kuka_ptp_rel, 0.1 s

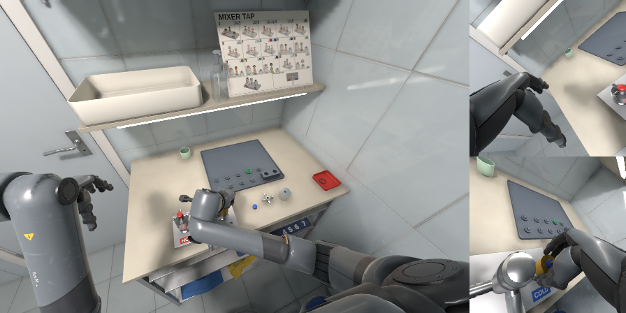R joints 20 19 -55 106 -11 -107 96, 485 -68 83, 1 0 -100, 75 -66 0, 44, tips 16 15 124, 26 76 125, 6 76 125, -13 42 57. L joints 11 8 2 138 7 -112 7, 468 268 272, 0 0 -100, -100 0 0, 96, tips 17 13 122, 29 -106 123, 6 -107 125, -18 -107 121. Torso joints 761. Base. Camera 130 -20 682, 71 -19 -68, -26 -96 0

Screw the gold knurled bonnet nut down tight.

R: PTP_REL {A1 -0.19, A2 4.75, A3 -0.38, A4 3.12, A5 3.06, A6 7.64, A7 -7.79}
R: GRIP(50.4)
R: SET_thumb({thumb_x 0.0, thumb_y 1.5, thumb_z 0.0})
R: SET_ring({ring_x 0.0, ring_y -1.3, ring_z 1.6})
L: PTP_REL {A1 -0.02, A2 0.01, A3 0.25, A4 -0.09, A5 0.18, A6 0.09, A7 -0.13}
